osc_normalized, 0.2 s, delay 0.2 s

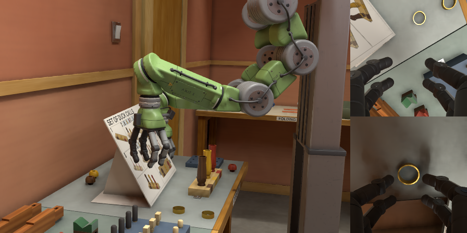R 442 -243 852, 1 6 -100, -99 17 0, 42, tips 18 -29 146, 18 28 146, -18 28 146, -18 -28 146. L 408 286 989, 0 0 -100, -72 69 0, 48, tips 19 32 146, 18 -32 147, -18 -32 147, -18 31 147. Base. Camera 230 1471 1301, 9 -98 -15, -100 -9 3

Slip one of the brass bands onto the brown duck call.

[0.002, -0.001, -0.006, 0.000, 0.000, 0.000, 0.31, 0.000, -0.015, 0.007, 0.000, 0.026, 0.010, 0.000, 0.032, 0.008, 0.000, -0.031, 0.010, 0.000, 0.000, 0.000, 0.000, 0.000, 0.000, 0.24, 0.000, 0.000, 0.000, 0.000, 0.000, 0.000, 0.000, 0.000, 0.000, 0.000, 0.000, 0.000, 0.000, 0.000, 0.000]
